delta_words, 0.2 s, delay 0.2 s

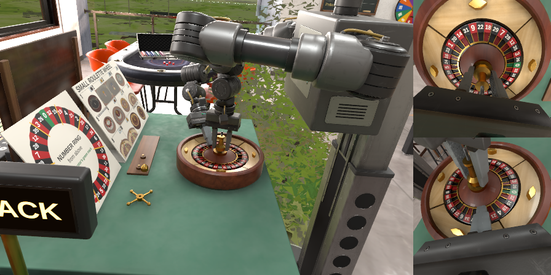R 45 498 956, 34 67 -66, -89 0 -46, 0. L 79 472 889, 0 100 0, -95 0 30, 35. Base. Camera 557, 3 45 89, 100 -6 0

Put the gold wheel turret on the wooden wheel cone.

R right 0 tipaway 0 L down 1 cw 13 close 35 B500500500
